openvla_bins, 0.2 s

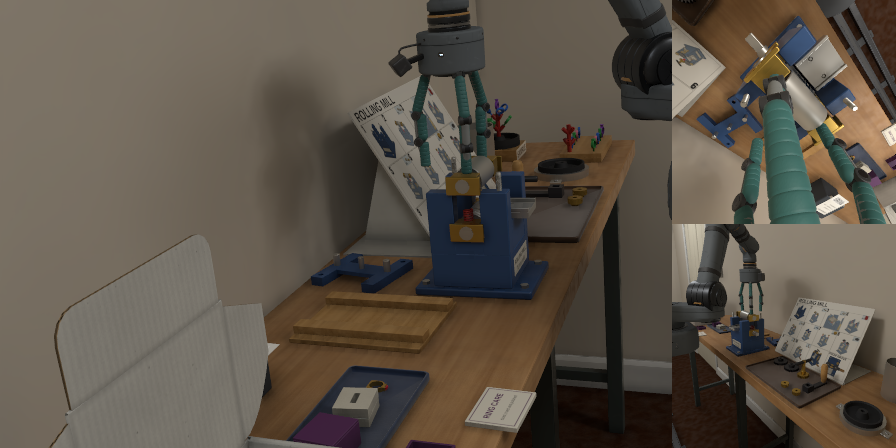R 189 -100 1362, 10 95 29, 91 2 -41, 89. Base. Camera 511, -12 -95 -28

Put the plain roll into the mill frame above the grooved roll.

129 131 129 128 128 129 100 128 128 128
